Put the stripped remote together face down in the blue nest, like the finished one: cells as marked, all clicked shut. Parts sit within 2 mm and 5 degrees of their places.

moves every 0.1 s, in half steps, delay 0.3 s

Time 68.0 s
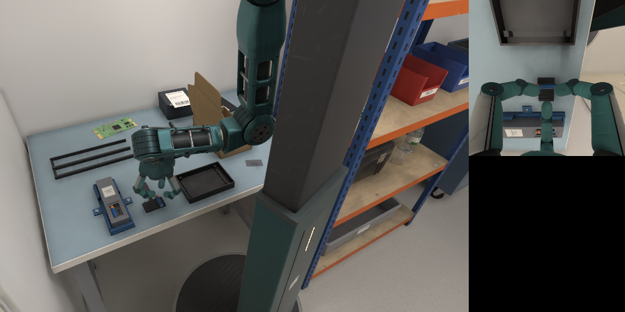C540 R459672412500600500502500400027t500479637i519511637m481511637e520611419

hold
hold
R498510499
R498522496500502500500
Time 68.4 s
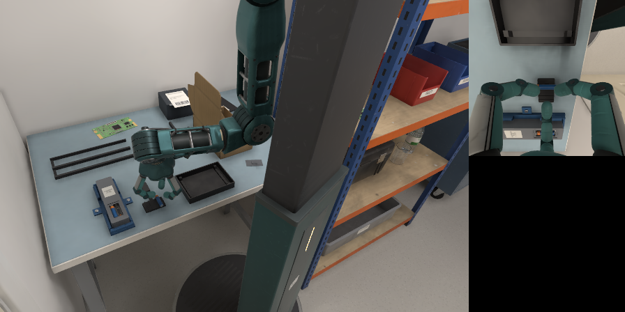C540 R459672412500600500502500400027t500479637i519511637m481511637e520611419

R498528496
R498528499
R500522500
R502516501
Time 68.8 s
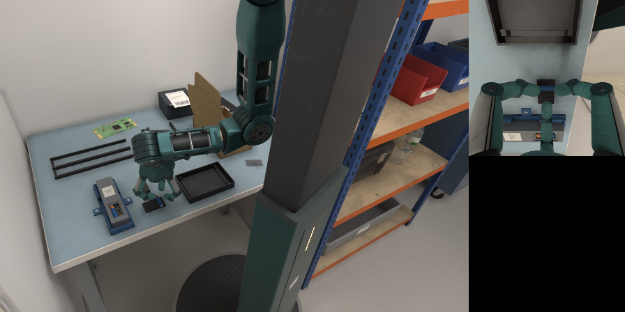C540 R459674411500600500501500400027t500479637i519511637m481511637e520611418

R502510501
R500504500
hold
hold
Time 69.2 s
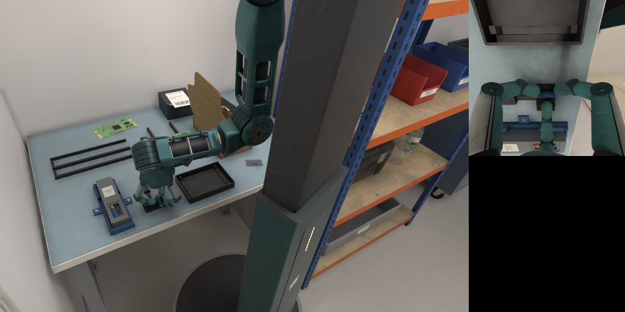C540 R459679411500600500501500400027t500479637i519511637m481511637e519611418

hold
Rt500505500i495497500m505497500
hold
Rt500505500
Rt500504499i495497499m505497499
Rt500504499i495497499m505497499
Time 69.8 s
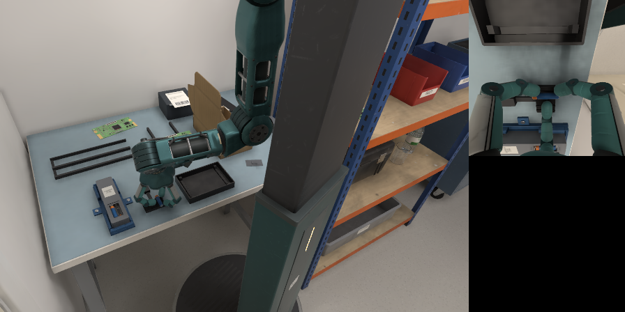C540 R459680411500600500501500400026t500480637i518511637m482511637e519611418

Rt500504500i495497500m505497500
Rt500504500m500500499
Rt500501499i497498498m503498498
Rt500502497i495497495m506497496
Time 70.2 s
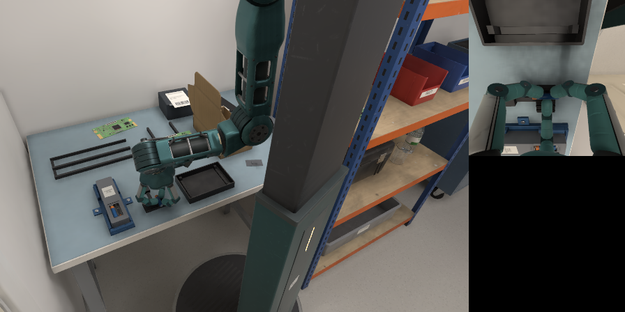C540 R459680411500600500501500400014t500485637i513508637m487508637e519611418

hold
hold
hold
R500488500
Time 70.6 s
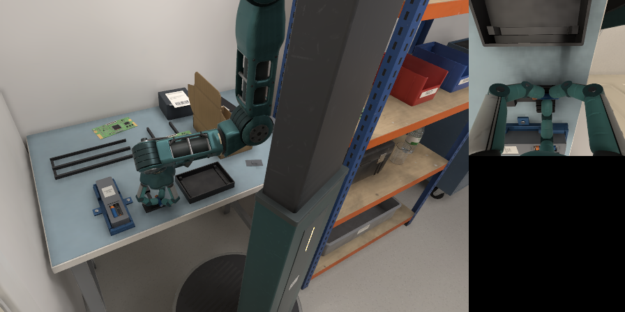C540 R459680411500600500501500400012t500486637i512507638m487508637e519611418

R498470499499502502500
R490452500500506503500
R476442504500512503500
R443456521498528506500
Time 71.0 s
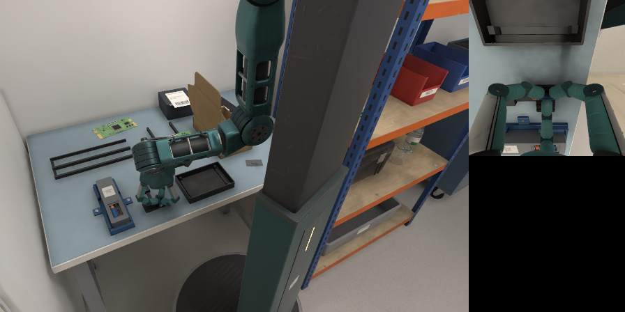C540 R459678411500600500501500400012t500486636i512507637m487508637e520611418

R413478538498542506500
R399492552500546503500
R397496561500544500500
R395500557498542499500
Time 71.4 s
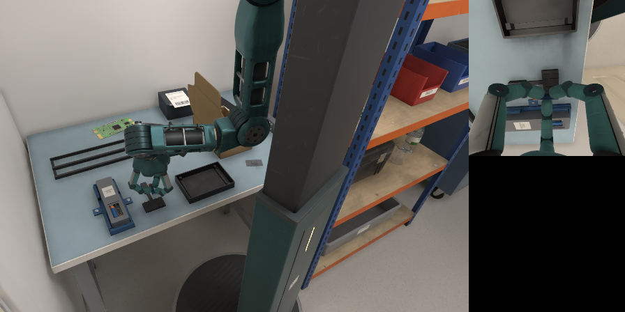C540 R452668413497600499490499401012t500486636i512507637m487508637e515612416

R394500546497544500500
R391498521496550505500
R393496496495556509500
R404492479493562512500
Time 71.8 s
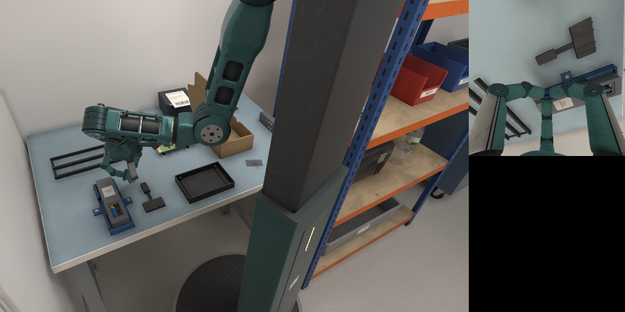C540 R430668425496600499457497410012t500486636i512507637m487508637e491609414

R419486471492568514500
R434482467492568514500
R448478466492568514500
R463482466491568511500
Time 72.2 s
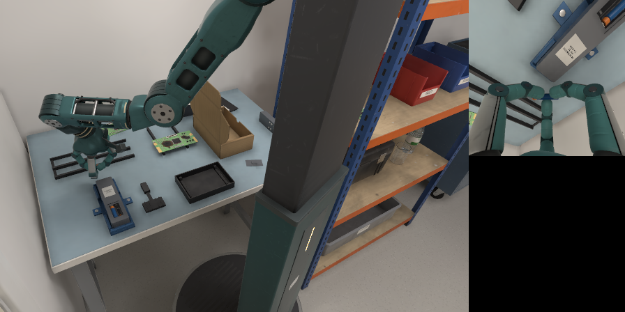C540 R404666425488599497421489440012t500486636i512507637m487508637e460594416

R478488464489570507500
R495498465488570503500
R515508466487568497500
R535516466489568491500
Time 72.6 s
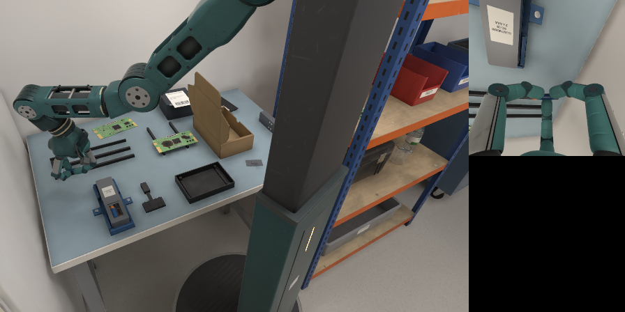C540 R395663418480598499404480481012t500486636i512507637m487508637e454589415

R548518466489568488500
R563518466490568487500
R573516469491568485500
R583510469493568487500
